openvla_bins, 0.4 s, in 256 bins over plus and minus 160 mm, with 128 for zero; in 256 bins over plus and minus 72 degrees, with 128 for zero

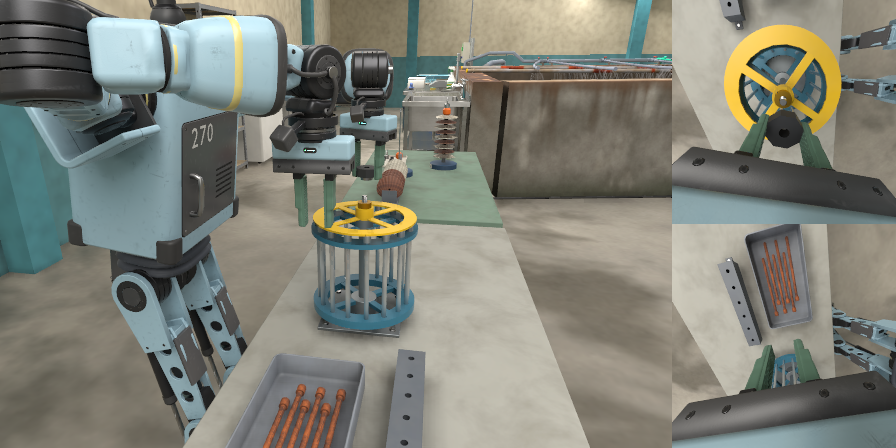R -30 -9 700, 1 94 34, -98 -5 18, 28. L 66 -111 1002, 0 94 35, -85 -18 49, 42. Base. Camera 571, -1 -94 -34

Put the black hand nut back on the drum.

128 128 128 128 128 128 65 128 135 125 128 125 127 69 128 128 128
